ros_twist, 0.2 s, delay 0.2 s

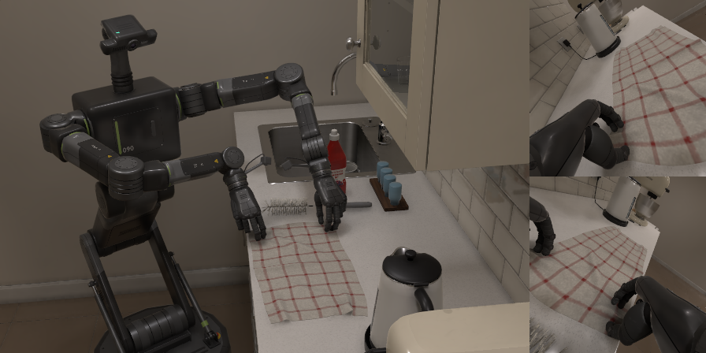R 483 162 926, 7 16 -99, 94 -33 2, 29, tips 15 23 124, 24 66 125, 6 68 125, -10 40 66, -21 39 59. L 565 344 925, 0 -6 -100, -99 14 -1, 31, tips 15 -22 124, 23 -68 125, 6 -68 125, -10 -40 66, -21 -39 59. Base. Camera 1801 -654 1875, -75 48 -45, 56 83 -4

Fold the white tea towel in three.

right_twist: {linear: {x: 0.013, y: -0.005, z: 0.000}, angular: {x: 0.00, y: 0.00, z: 0.00}}
right_gripper: {position: 0.017}
right_thumb: {thumb_x: -0.002, thumb_y: 0.012, thumb_z: 0.000}
right_index: {index_x: 0.000, index_y: -0.016, index_z: 0.000}
right_middle: {middle_x: 0.000, middle_y: -0.014, middle_z: 0.000}
right_ring: {ring_x: 0.000, ring_y: 0.000, ring_z: 0.000}
right_little: {little_x: 0.000, little_y: 0.000, little_z: 0.000}
left_twist: {linear: {x: 0.016, y: -0.001, z: 0.001}, angular: {x: 0.00, y: 0.00, z: 0.00}}
left_gripper: {position: 0.018}
left_thumb: {thumb_x: 0.000, thumb_y: -0.018, thumb_z: 0.001}
left_index: {index_x: 0.000, index_y: 0.012, index_z: 0.000}
left_middle: {middle_x: 0.000, middle_y: 0.014, middle_z: 0.005}
left_ring: {ring_x: 0.000, ring_y: 0.000, ring_z: 0.000}
left_little: {little_x: 0.000, little_y: 0.000, little_z: 0.000}
cmd_vel: {linear: {x: 0.000, y: 0.000}, angular: {z: 0.00}}
